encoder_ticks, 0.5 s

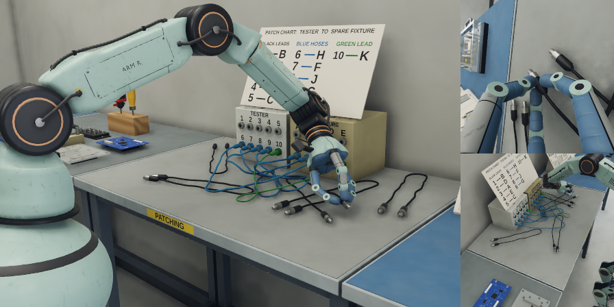R joints 12 56 68 -47 77 -46, 489 -300 42, -42 -66 -62, 34 52 -79, 9, tips 0 -10 147, 12 5 145, -12 5 145. Torso joints 272. Base. Camera -370 -846 415, 67 69 -26, 71 -70 -4
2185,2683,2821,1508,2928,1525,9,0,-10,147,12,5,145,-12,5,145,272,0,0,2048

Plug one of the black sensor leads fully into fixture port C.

2183,2668,2827,1509,2935,1517,0,0,-13,146,1,3,140,-1,2,139,272,0,0,2048
